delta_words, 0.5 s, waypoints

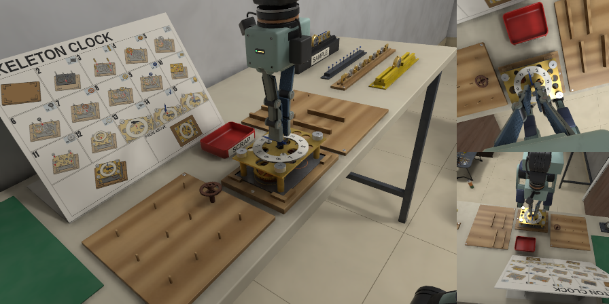R 61 303 548, -1 100 1, 67 0 75, 12. Base. Camera 396, -6 53 84, 99 11 0

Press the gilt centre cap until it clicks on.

R right 0 tipaway 0 open 15
